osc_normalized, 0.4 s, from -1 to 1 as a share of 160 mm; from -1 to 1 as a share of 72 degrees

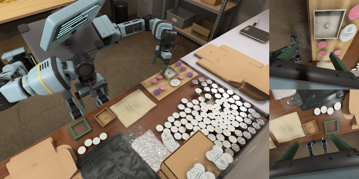R 498 -36 184, 0 0 -100, 0 -100 0, 110. L 425 433 77, 1 -25 -97, 97 -23 7, 110. Base. Camera 987 -159 789, -53 38 -76, 60 80 -2

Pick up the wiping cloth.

[0.000, 0.000, 0.000, 0.000, 0.000, 0.000, -1.00, 0.097, -0.174, -0.006, 0.036, 0.032, 0.071, -1.00, 0.000, 0.000, 0.000]
